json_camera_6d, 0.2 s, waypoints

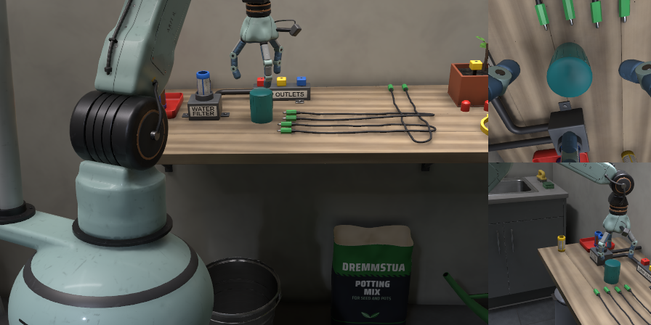R 41 -220 1443, 4 89 45, -72 34 -61, 103, tips 0 -60 147, 52 30 147, -52 30 147. Camera 582, -4 -89 -45
{"arm": {"position": [0.041, -0.220, 1.443], "rotation": [0.698, 0.299, -0.651, -0.715, 0.344, -0.609], "gripper": 0.103, "thumb": [0.000, -0.060, 0.147], "index": [0.052, 0.030, 0.147], "middle": [-0.052, 0.030, 0.147]}}

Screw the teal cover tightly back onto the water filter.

{"arm": {"position": [0.041, -0.197, 1.455], "rotation": [0.697, 0.299, -0.651, -0.715, 0.344, -0.608], "gripper": 0.076, "thumb": [0.000, -0.046, 0.147], "index": [0.038, 0.021, 0.147], "middle": [-0.039, 0.022, 0.147]}}
